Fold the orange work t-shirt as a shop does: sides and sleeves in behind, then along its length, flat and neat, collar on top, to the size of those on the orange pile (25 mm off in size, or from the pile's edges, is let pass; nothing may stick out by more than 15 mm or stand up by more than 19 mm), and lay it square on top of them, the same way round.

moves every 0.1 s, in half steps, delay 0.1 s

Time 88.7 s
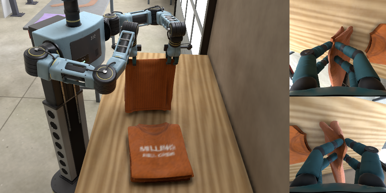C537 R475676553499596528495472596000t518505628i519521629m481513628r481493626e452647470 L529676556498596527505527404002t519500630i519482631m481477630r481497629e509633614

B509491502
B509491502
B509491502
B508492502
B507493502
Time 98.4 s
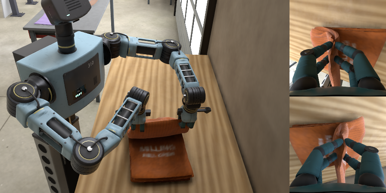C537 R485707466498595530494470595000t519505628i519521629m481513628r481493626e446662385 L539706470498595530506531405002t519500630i519482631m481477630r481497628e521645526

R498522472500502500500 L498522474
R498516480 L498516482
L498508488500500498500
hold
hold
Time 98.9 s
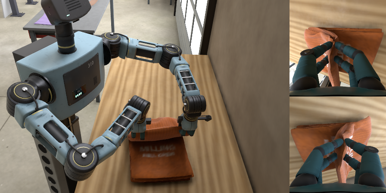C537 R486712461498595531495469595000t519505628i519521629m481513628r481493626e443663381 L539711464498595531505531405002t519500630i519482631m481477630r481497628e521647520

hold
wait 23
R498502496 L498502496
R498506490 L498504492
R498512484 L498510486
R498516478 L496516478
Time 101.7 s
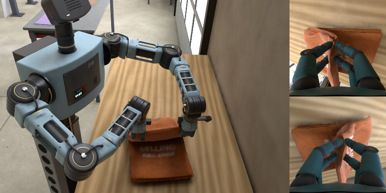C537 R486712460498595531495469595000t519505628i519521629m481513628r481493626e443664381 L539712463498595531506531405002t519500630i519482631m481477630r481497628e521647520

R498520472502500498500 L496522472502500500500
R498524468 L498526468
R498526464 L498528466
R498528464502500500500 L498528464
R498528464 L498528464
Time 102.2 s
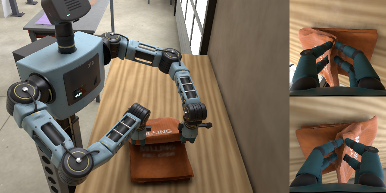C537 R486717455498595531494468595000t519505628i519521629m481513628r481493626e439665378 L540716458498595532506532405002t519500630i519482631m481477630r481497628e520649513

R498530464 L498528464500500498500
R498530464 L498530466502500498500
R498530464 L498530466
R498530464500500500500 L498530466
R500530464502500500500 L500530464500500500500
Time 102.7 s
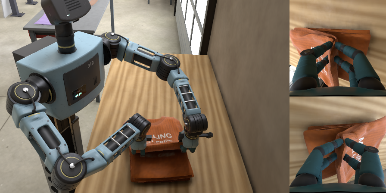C537 R486723447498595532494468594000t519505628i519521629m481513628r481493626e434666374 L540723451498594533506533406002t519500630i519482631m481477630r481497628e517652503

R500528466 L498530466
R500528466 L498530466
R498528466 L498530466500500498500
R500530466 L500530468
R500526470 L500528470502500498500
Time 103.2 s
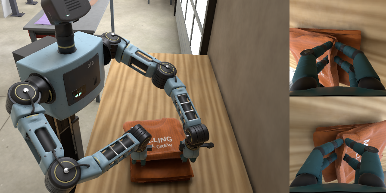C537 R487729440498594533494467594000t519505628i519521629m481513628r481493626e430668372 L540729443497594533506533406002t519500630i519482631m481477630r481497628e512655492

R500524474 L500524474
R498518478502500500500 L498518480
R498512484 L498512486
R498506492
hold
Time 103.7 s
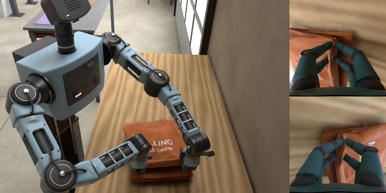C537 R487734434498594534494466594000t519505628i519521629m481513628r481493626e428669371 L541734438498594535506535406002t519500630i519482631m481477630r481497628e504658481

hold
hold
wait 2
L496498504
L496498506
hold
